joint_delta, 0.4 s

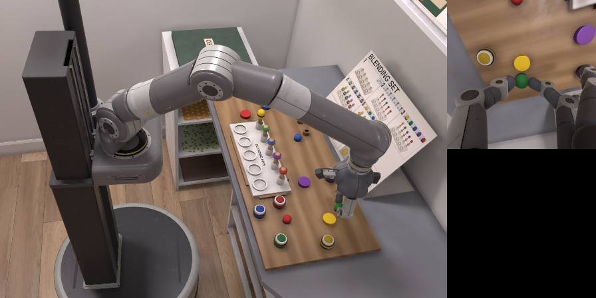R joints 36 41 19 73 -34 80 -119, 662 -262 105, 2 4 -100, 20 98 4, 20, tips 0 -22 175, 30 104 172, 0 21 177, -30 105 171. Torso joints 693. Base. Camera 179 -943 1098, 13 67 -73, 99 -12 7

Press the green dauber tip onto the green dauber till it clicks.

R498398551632509481458485t500508497i500495502m500486495r500491505 B500500500
